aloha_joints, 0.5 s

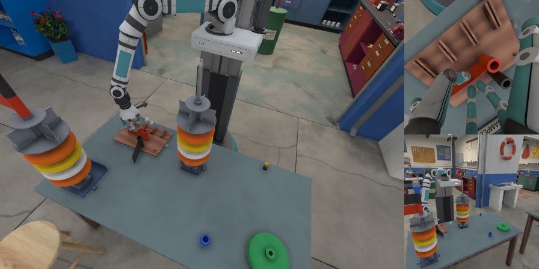R joints 41 80 77 17 32 -56, 475 -309 90, 0 21 -98, 100 0 0, 18, tips 0 -17 146, 113 -37 129, 10 14 147, -10 14 147, -111 -36 131. Torso joints 842. Base. Camera 1075 279 913, -64 -19 -74, -37 93 8
[0.716, 1.395, 1.342, 0.297, 0.564, -0.983, 0.11, 0.000, -0.017, 0.146, 0.113, -0.037, 0.129, 0.010, 0.014, 0.147, -0.010, 0.014, 0.147, -0.111, -0.036, 0.131, 0.842, 0.000, 0.000, 0.000]

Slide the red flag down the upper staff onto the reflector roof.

[0.717, 1.432, 1.304, 0.297, 0.565, -0.983, 0.05, 0.000, -0.012, 0.146, 0.113, -0.037, 0.128, 0.007, 0.010, 0.147, -0.007, 0.010, 0.147, -0.113, -0.037, 0.128, 0.842, 0.000, 0.000, 0.000]
